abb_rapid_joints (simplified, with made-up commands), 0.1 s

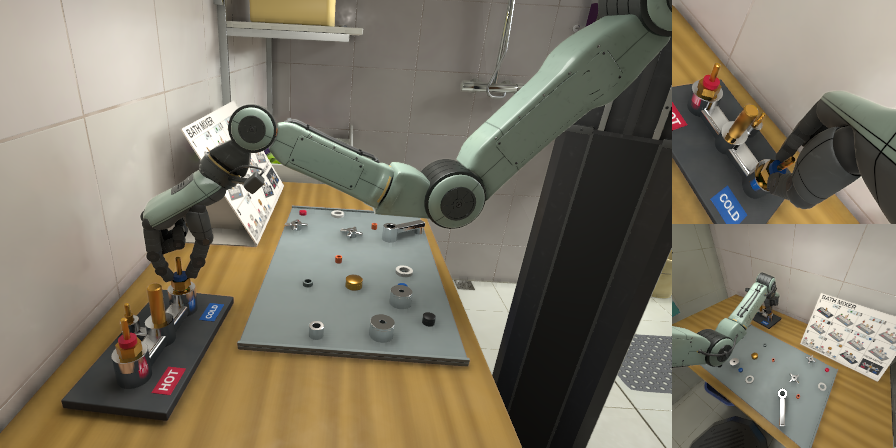R joints 42 34 80 9 -75 -13, 637 -439 94, 3 -1 -100, 88 -47 4, 7, tips 19 37 148, 21 73 151, 8 54 77, -14 52 68. Torso joints 641. Base. Camera 896 143 456, -67 -62 -41, -69 72 5
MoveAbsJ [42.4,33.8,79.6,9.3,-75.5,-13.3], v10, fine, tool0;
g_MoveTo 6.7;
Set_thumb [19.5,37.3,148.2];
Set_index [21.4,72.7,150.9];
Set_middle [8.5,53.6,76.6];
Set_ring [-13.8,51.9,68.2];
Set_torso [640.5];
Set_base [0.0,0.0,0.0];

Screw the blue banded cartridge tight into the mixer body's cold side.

MoveAbsJ [42.4,33.7,79.4,9.3,-75.3,-13.3], v20, fine, tool0;
g_MoveTo 13.1;
Set_thumb [17.0,32.7,148.2];
Set_index [23.3,77.3,150.9];
Set_middle [8.5,53.6,79.6];
Set_ring [-13.8,51.0,70.3];
